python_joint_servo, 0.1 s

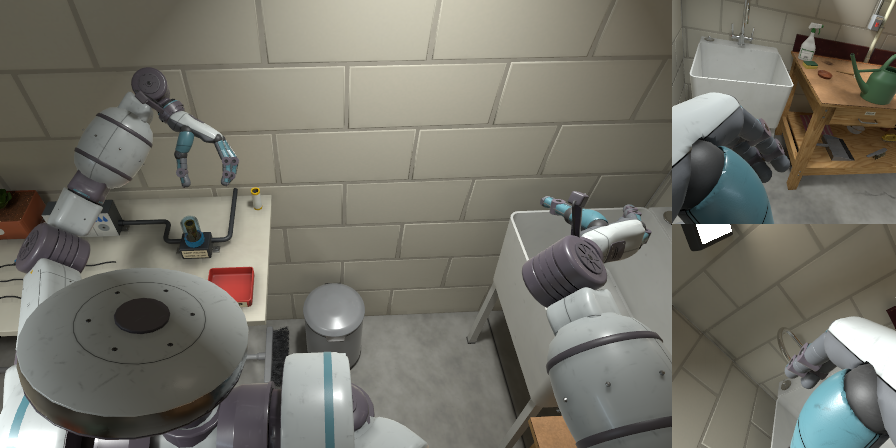R joints 90 138 -48 136 -119 60 -33, 379 -680 570, 91 -12 -40, -17 -98 -8, 119, tips 21 -14 152, 30 130 154, 6 130 155. L joints 96 26 -47 73 121 -110 -9, 673 78 390, -69 -2 -72, -7 100 4, 72, tips 22 -12 153, 30 -104 155, 6 -104 154. Torso joints 490. Base. Camera -195 -202 1205, 66 -3 -75, -4 -100 0
right.servo_j([1.579, 2.402, -0.834, 2.379, -2.082, 1.048, -0.575])
right.gripper.move(0.119)
right.move_thumb(0.021, -0.014, 0.152)
right.move_index(0.030, 0.130, 0.154)
right.move_middle(0.006, 0.130, 0.155)
left.servo_j([1.680, 0.451, -0.817, 1.266, 2.115, -1.928, -0.165])
left.gripper.move(0.072)
left.move_thumb(0.022, -0.012, 0.153)
left.move_index(0.030, -0.104, 0.155)
left.move_middle(0.006, -0.104, 0.154)
torso.move(0.490)
base.move(0.000, 0.000, 0.000)

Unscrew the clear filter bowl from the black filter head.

right.servo_j([1.579, 2.402, -0.833, 2.379, -2.081, 1.048, -0.575])
left.servo_j([1.758, 0.474, -0.984, 1.225, 2.173, -1.991, -0.448])
left.move_thumb(0.022, -0.011, 0.153)
left.move_index(0.030, -0.105, 0.155)
left.move_middle(0.006, -0.105, 0.154)
